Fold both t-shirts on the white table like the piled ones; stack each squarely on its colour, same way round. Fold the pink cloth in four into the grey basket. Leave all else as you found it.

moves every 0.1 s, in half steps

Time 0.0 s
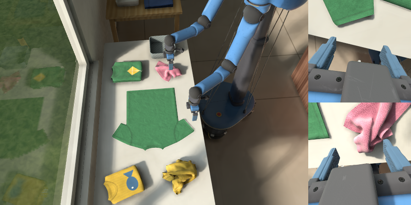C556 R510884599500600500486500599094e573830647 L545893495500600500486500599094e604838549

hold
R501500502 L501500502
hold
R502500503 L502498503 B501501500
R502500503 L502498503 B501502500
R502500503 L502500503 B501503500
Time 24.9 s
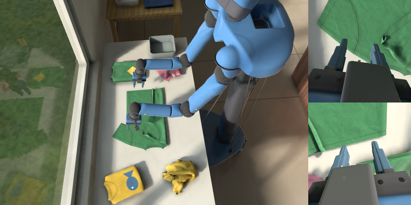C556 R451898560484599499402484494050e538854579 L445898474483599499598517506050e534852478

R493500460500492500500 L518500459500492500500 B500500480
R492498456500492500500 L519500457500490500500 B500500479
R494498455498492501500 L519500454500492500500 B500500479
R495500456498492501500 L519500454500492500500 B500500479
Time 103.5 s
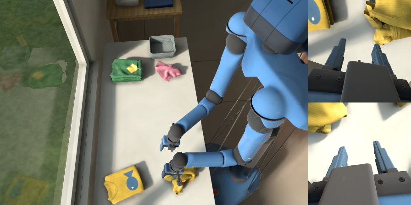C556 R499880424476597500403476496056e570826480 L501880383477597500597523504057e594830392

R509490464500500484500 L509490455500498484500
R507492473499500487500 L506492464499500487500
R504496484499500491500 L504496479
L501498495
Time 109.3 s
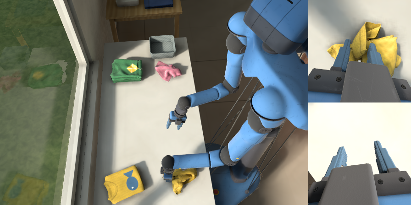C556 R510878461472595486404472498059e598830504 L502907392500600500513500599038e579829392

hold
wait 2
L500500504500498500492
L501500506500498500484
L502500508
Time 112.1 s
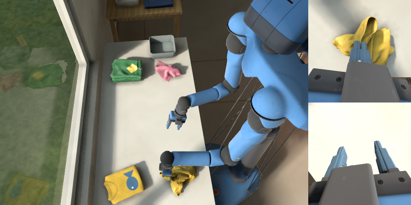C556 R510878461472595486404472498059e598830504 L500892391500600500513500599002e580829392

hold
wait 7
R499498491500492500500
R499500482500486500500 L501498497503502501500
R497500476502484499500 L501498495
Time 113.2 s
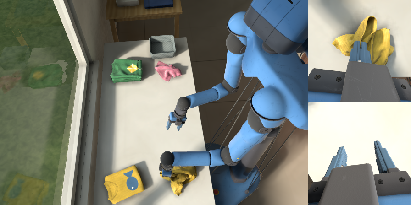C556 R510878458473595484404472491059e597830503 L500892391500600501514499599002e580829392

R496500474502482499497 L501498495504502502500
R496502470502480499500 L500498496505502501500
R497502467503478501500 L499498494504502500500
R497502467503476501500 L499498494504502500500
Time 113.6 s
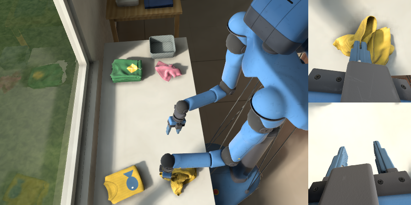C556 R509879452476595482407472476056e593830501 L500892389499600505515496599002e581829391

R496502465502474499500 L501498495505502501500
R495502464502472499500 L501498495505504501500
R495504464502472499497 L500498493507504500500
R495506461502472499500 L500498493507504500500
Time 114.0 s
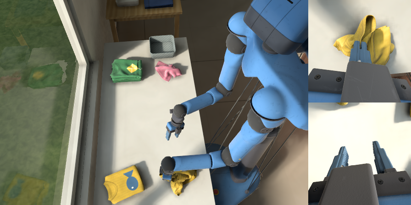C556 R508880443481596479414473456053e587830498 L501891388499600509518491598002e581829391

R494504459503470501500 L500498493507502500500
R495504461503470501500 L502498492507502500500
R496506458502470499497 L502498492507504500500
R496506458502470499500 L501498495505504501500
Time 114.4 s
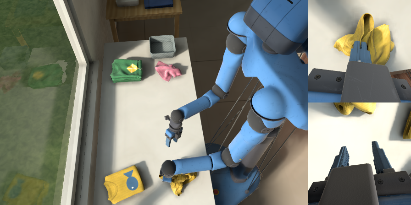C556 R507881434486596478427475437050e581830494 L501891386498599515520486597002e581829390

R494506459503468501500 L500498493505504501500
R494508459503468501500 L500498493507504500500
R492510458501470502500 L500496493507504500500
R493510460501470502500 L502496492507504500500
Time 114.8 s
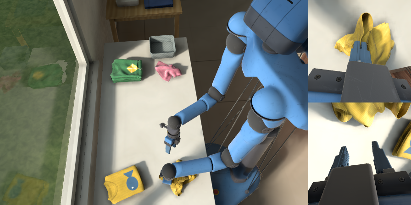C556 R506883426490597477442475423050e575829488 L501891385498598519523482596002e580829389

R495512461501468502497 L502498492508504502500
R495514461502470503500 L500498493507502500500
R494514462504470502500 L501498495507502500500
R495514464503472501500 L500498493507504500500
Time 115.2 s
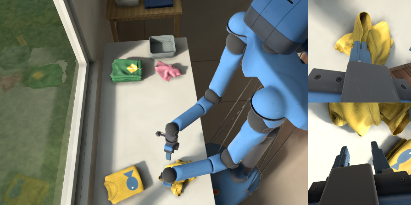C556 R504886417495597477464477409047e569826482 L501890383498597525526476594002e580829388

R493516465501472502500 L500498493505504501500
R494518466501474502500 L501498495505504501500
R495516468501474502500 L501498495505502501500
R496514470501476502500 L501498495505502501500
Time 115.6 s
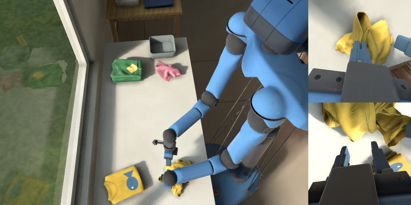C556 R503890409498597478484478404047e564824476 L501890382497596529528473592002e579829387

R495514473501478502497 L501498495504502500500
R496514474501480502497 L501498495504502500500
R496514477501480502497 L500498496504502500500
R496512481503482501497 L500498496504502500500
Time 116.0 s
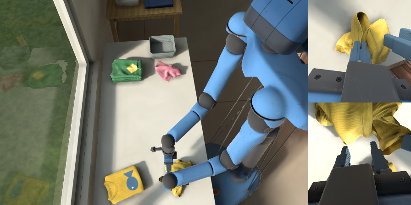C556 R502894404501598479499479402044e559820471 L501890381498595532529469591002e579829387

R497510483501486502500 L501498497504502500500
R498506489501492502500 L502498499503502501500
hold
hold
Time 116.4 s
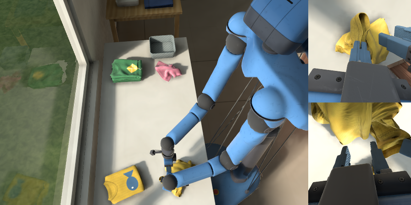C556 R502895402501598480504480402044e557818468 L501890380498594534530468590002e578829386

L500500500
hold
hold
hold
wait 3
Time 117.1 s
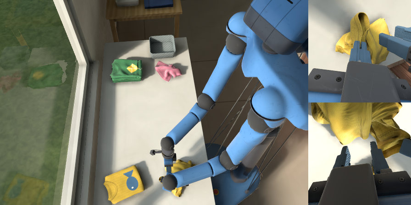C556 R502895402501598480504480402044e557818468 L501890380498594534530468590002e578829386

R499508494
R497518488
R497522483503500501500
R497526483504500500500
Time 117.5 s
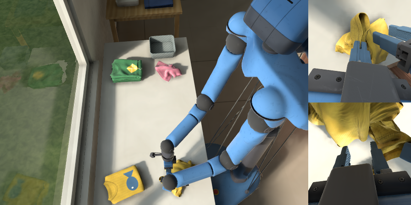C556 R501899399501598481504481402044e555816465 L501890380498594534530468590002e578829386

R497524483503500501500
R499518487503500501500
R500510493
R499502498
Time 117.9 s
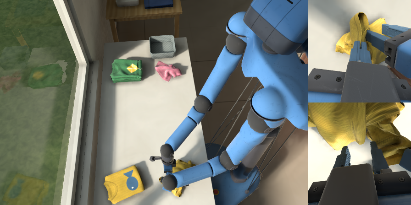C556 R501903397501598483504483402044e551811459 L501890380498594534530468590002e578829386

hold
hold
hold
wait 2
R501500502503500501497 L501494497503500501500
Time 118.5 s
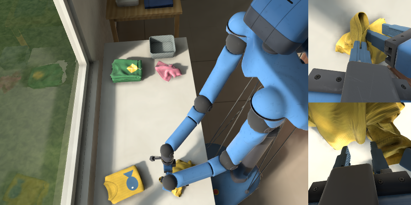C556 R501902397501598483504482402044e551811459 L501890380498594534530468590002e578829386

R501500502508500502494 L501488495507500500500
R504498502512500500500 L501484490509500499500
R504498502512500500492 L503484489509500499500
R501500502513502502500 L503486489509500499500
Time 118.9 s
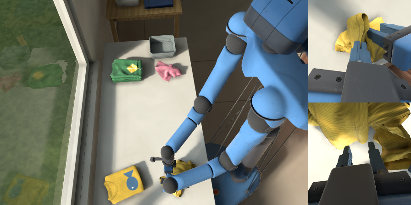C556 R501902397500599490504490401036e550809456 L502887378498592539530463588002e577828385

R502500503510500501500 L500488493507502500500
R501498502504500500500 L500492496
hold
R500498500
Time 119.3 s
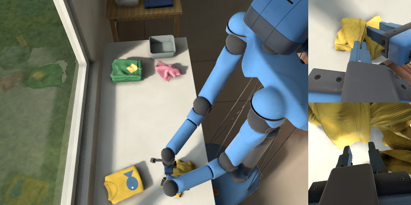C556 R502903398500600494504494400036e549807454 L502885377498591542531460587002e576828384

hold
hold
hold
hold
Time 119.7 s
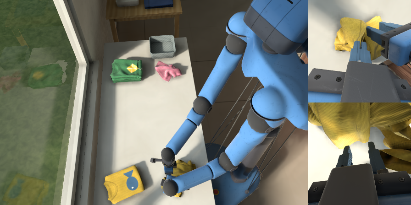C556 R502902398500600494504494400036e549807454 L502885377498591542531461587002e576828384

hold
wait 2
R500502500 L500498500
R500508500e500508500 Le500508500
R500516500e503520501 L500498500e500520500
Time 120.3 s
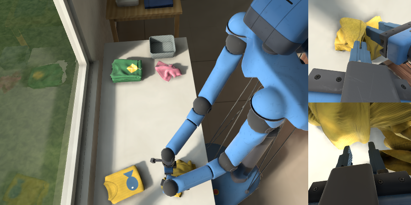C556 R501903398500600494504494400036e549807454 L502885377498591542531461587002e576829384

R501526502e503530501 Le500528500
R500530500e500532500 Le500532500
R500534500e500536500 Le499536498
R500534500e500536500 Le497536499
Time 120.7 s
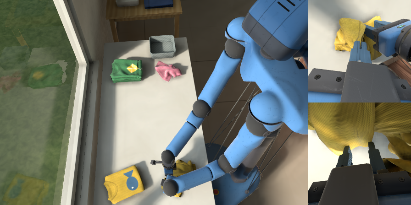C556 R502911398500600494504494400036e549814454 L502885377498591542531461587002e577836384

R500532500e500534500 Le497534499
R500528500e500530500 Le496528498
R500522500e500524500 L500500500e497522499
R500512500e500514500 Le499514498
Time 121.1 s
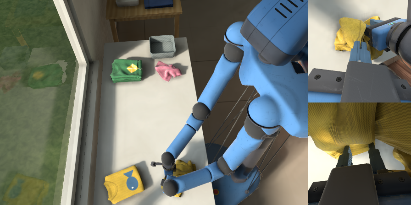C556 R501917398500600494504494400036e549821454 L502885377498591542531461587002e576842384

R500504500
hold
hold
hold
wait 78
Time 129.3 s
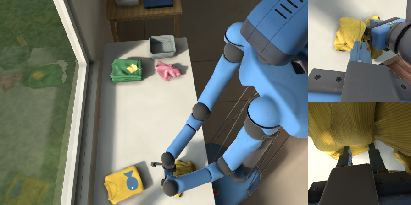C556 R501917398500600494504494400036e549821454 L502885377498591542531461587002e576843384

R500502500
hold
R500502500
R501504502
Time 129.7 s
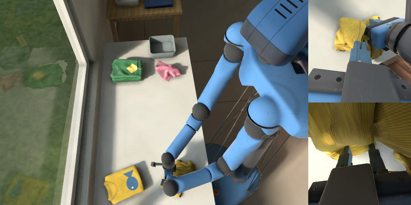C556 R501917398500600494504494400036e548821453 L502885377498591542531461587002e576843384

hold
R500502500
hold
R500504500
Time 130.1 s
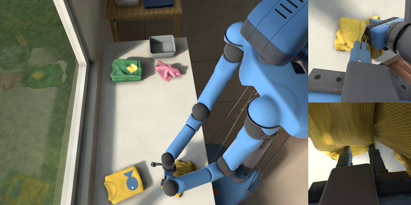C556 R501918398500600494504494400036e548820453 L502885377498591542531461587002e576843384

hold
R502504499500500500490
R501504502500500500490
R501504502500500500490
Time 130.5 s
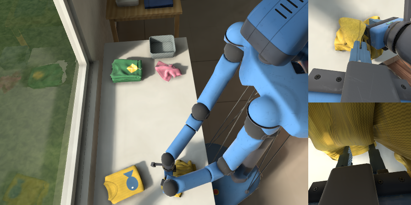C556 R501918398500600495504495400036e547819452 L502885377498591542531461587002e576842384

R501504502 L500500500
R502504503500500500490
R501504502498500501497
R501506502
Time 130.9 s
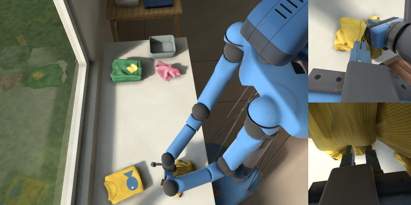C556 R501918398500600495504495400024e548820453 L502885377498591542531461587002e576843384

R501506502500500500500
R501504502500500500495
hold
R501504502500500500490
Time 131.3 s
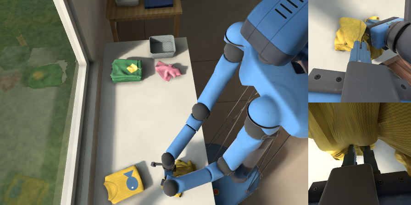C556 R501918398500600495504495400012e548820453 L502885377498591542531461587002e576843384

R501506502500500500490
R501504502500500500504
hold
hold
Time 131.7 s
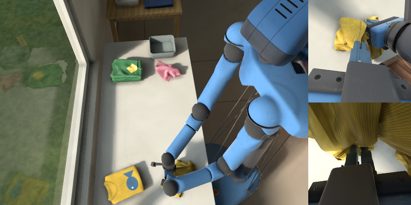C556 R501918398500600495504495400013e548820453 L502885377498591542531461587002e576843384

hold
R501504502498500501487
R502504503
R501506506
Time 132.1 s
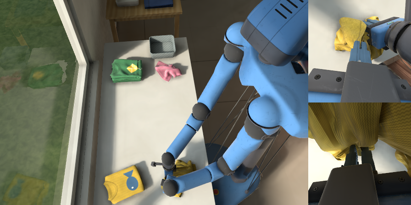C556 R501918398499600495504495400009e549821454 L502885377498591542531461587002e576843384

hold
R501504502
hold
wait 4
R501490509497506499500 L497524490496500500500
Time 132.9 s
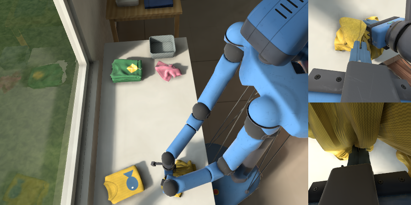C556 R501918399499600494504494400003e549821454 L502885377498591542531461587002e576843384

R502474515495510499500 L494550482490500499500
R502466520495512499500 L496554481487500498500
R502464522495514499500 L495546484486498499500
R504468523493514500500 L495538484487498501500
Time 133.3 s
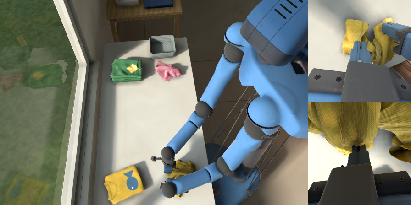C556 R501912403499600490495490401003e555830463 L501896374499594534530468590002e575842384

R504470523493514500500 L496530486487500501510
R504470526495514499500 L498520489488500500507
R505472527496516500500 L498514492490500499522
R507474531496516500500 L496510493491500501500
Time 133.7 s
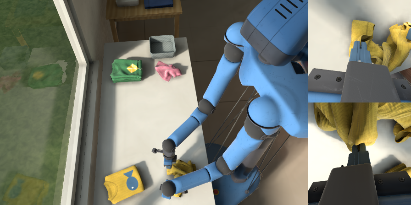C556 R502905408498599486484486402003e560835471 L500901371499597526530475592008e575842384

R510476533497518499500 L497504495494500501532
R511478535497518499500 L500502496496500500500
R512482532497518502500 L500502496496502500530
R512486528497518502500 L501496497494510501500
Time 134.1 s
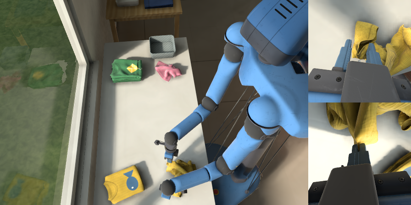C556 R504901415496599484473483405003e567839479 L500902370499597522530479593034e575842385

R510488524497518499500 L503486498495518503504
R509488523497518499500 L506476499495522503500
R509488520497516499500 L508466498495522503500
R508490518497516499500 L511456498496522505500
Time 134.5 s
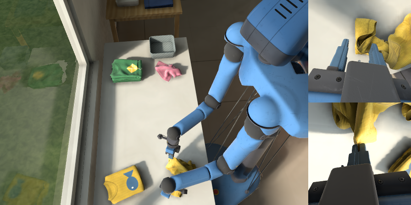C556 R506898420493598482461481410003e571842484 L500898370500598518543484589045e576843385

R508492518497518499500 L513448499496522505505
R509496516499518498500 L516442500495522503500
R509496511500516500500 L516442500497522502500
R506498506498510501500 L509462499498514501500
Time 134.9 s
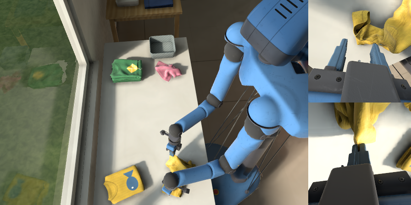C556 R508896424491598482448480417003e574843486 L504885369499599515559489580050e578843386

hold
hold
hold
hold
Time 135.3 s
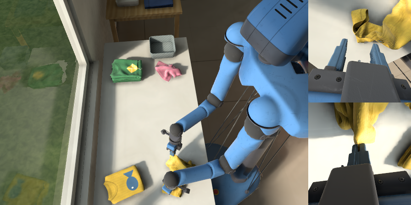C556 R508896424491598481447479418003e575843487 L504883369500599514561489579050e578843386

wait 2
R500498500 L501498502
R500488500e500490500 L501490502e501490502
R500472500e500474500 L500474500e501474502
R501460502e500462500 L500458500e500462500
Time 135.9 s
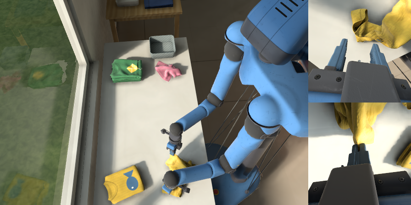C556 R508893424491598481447479418003e575840487 L504880369500599514561489579050e578841386

R501452502e499458498 L502450499e500458500
R501450502e499458498 L502450499e500458500
R500458500e499458498 L500458500e500458500
R500472500e500460500 L500472500e503462501
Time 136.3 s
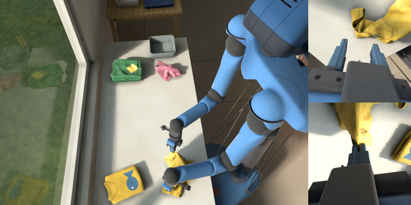C556 R509883424491598481447479418003e575831487 L504870369500599514561489579050e578831386

L500490500
hold
hold
hold
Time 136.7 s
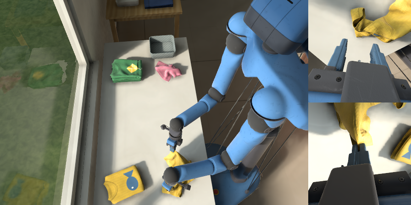C556 R509882424491598481447479418003e575828487 L504869369500599514561489579050e578829386

hold
hold
hold
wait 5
R500488500497502502500 L501496497500504504500
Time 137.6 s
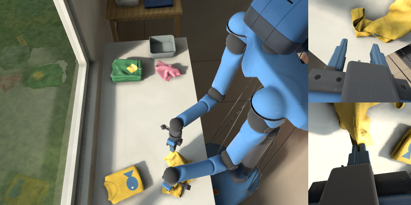C556 R508881424491598481447479418003e575828487 L504869369499599514561489578050e578829386

R500476500494504506500 L500494496501508506503
R500468500492506507500 L499492494502510508500
R500466500492506507500 L499490494502510511500
R500462500491506508500 L500490493502512511500
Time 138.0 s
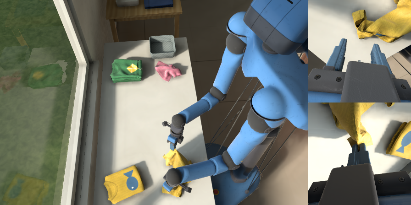C556 R508874424485596476445471421003e577829489 L504867368494599516568492573053e580829386

R497458499491508508500 L499488491502514511500
R496456500489508509500 L498488492503514512500
R496454500490508511500 L498488492504514511503
R496450500490508511500 L498488492504516514500
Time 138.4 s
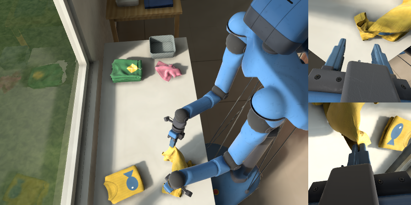C556 R507864424476592470443461427003e580830492 L503864366487597519576497565056e581829386

R494448501488508512500 L498486492504516514500
R492446502487510513500 L499486494504516514500
R491442501486510511500 L497484495504518514503
R491440501486510511500 L497484495504518514500
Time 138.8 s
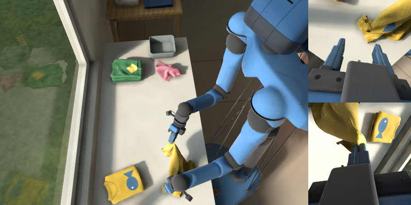C556 R506852425466586462442450436003e583830494 L503861365479595524584504554059e583830386

R491440501487510513500 L495482496503518517500
R489436502488510514500 L495482499501518521500
R488432503488510514500 L494482501498518524504
R484430505488510514500 L494482501496518525500
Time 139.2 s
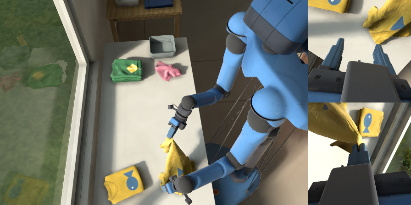C556 R503838425455578458443438446003e584830495 L502858364468590528589519542063e585830386

R481428507488510514500 L494480501496518528500
R479426508488510514500 L492478502497518530500
R475426508489510513500 L492478502497518530503
R473424509490510515500 L490478503496518528500
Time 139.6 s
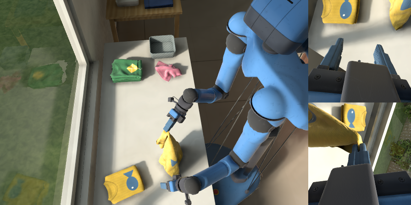C556 R498822427444569455447428455003e581830493 L500853365453583530587539529066e590830389

R471424510489510516500 L491478505496516528500
R469426511486508515500 L491480505496518528500
R469428511488508514500 L491480505496518528504
R469430511488510514500 L491480505497518530500
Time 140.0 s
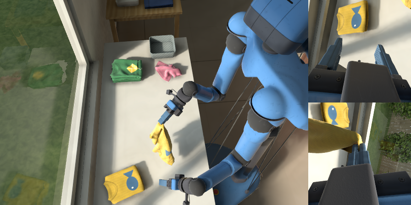C556 R492807429435560453452420465003e576829490 L498849366442574534581556517070e593831391

R469434511488510514500 L490482503496516528500
R469438511492508514500 L490484503495512526500
R468440509494508513500 L491486505493510527500
R468442509494508510500 L494486506493510527500
